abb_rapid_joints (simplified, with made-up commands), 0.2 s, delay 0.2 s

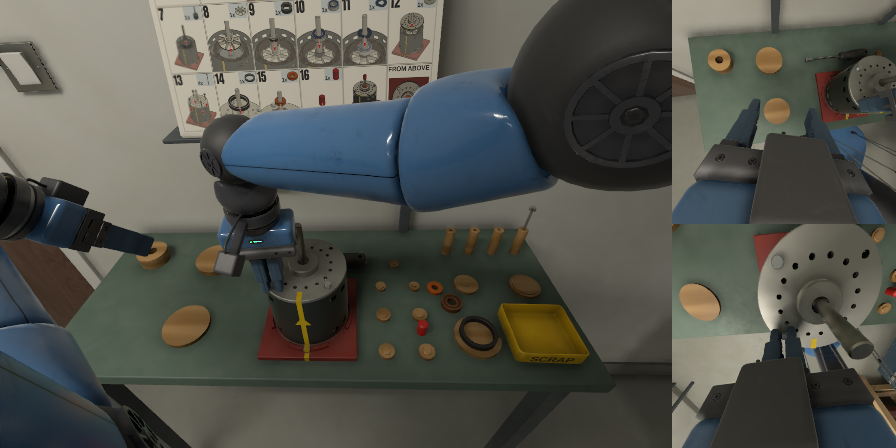R joints -52 43 34 0 -77 51, 432 242 939, 0 0 -100, 2 -100 0, 10. L joints 48 4 103 33 -93 -64, 454 446 1025, 53 -22 -82, -39 -92 0, 66. Torso joints 844. Base. Camera 106 140 1314, 77 -1 -64, -5 -100 -5
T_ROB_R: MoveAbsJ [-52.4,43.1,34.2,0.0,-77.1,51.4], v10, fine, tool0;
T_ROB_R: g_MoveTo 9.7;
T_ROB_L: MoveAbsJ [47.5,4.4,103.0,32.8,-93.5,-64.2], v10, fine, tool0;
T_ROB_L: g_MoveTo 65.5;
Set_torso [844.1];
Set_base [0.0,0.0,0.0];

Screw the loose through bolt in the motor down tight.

T_ROB_R: MoveAbsJ [-52.4,43.1,34.0,0.0,-77.1,51.4], v10, fine, tool0;
T_ROB_R: g_MoveTo 21.7;
T_ROB_L: MoveAbsJ [47.6,4.4,103.0,32.8,-93.5,-64.2], v10, fine, tool0;
Set_base [0.2,0.1,0.0];
